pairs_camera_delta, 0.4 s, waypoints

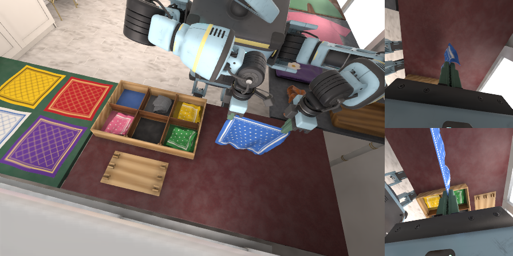R 139 -45 626, -7 50 86, -23 83 -50, 2. L 334 4 622, -10 51 85, -21 83 -52, 2. Base. Camera 793, 9 -51 -86

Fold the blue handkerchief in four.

R: position x=-2 y=+0 z=+0 rotation rx=+0.1 ry=-0.2 rz=+0.1 grip=-2 | L: position x=+9 y=+2 z=-1 rotation rx=-0.1 ry=+0.3 rz=-0.3 grip=+3 | base forward=+0 left=+0 turn_left=+0.0
